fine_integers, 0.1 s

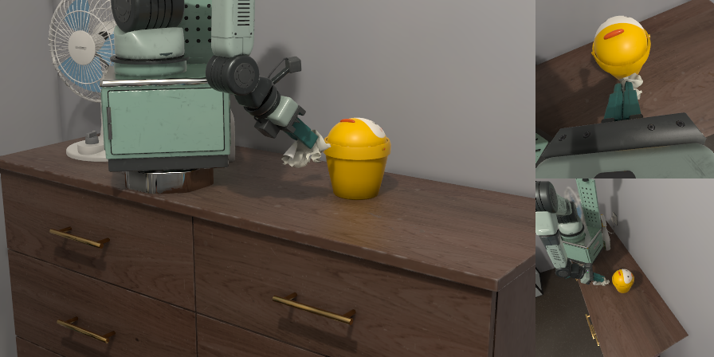R 216 266 134, -39 66 -64, 86 51 0, 6. Camera 1851 2 511, -96 11 -27, 12 99 -1
21600,26574,13404,-11545,-20198,-5438,566

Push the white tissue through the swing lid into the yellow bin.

21597,26573,13405,-11546,-20195,-5437,161
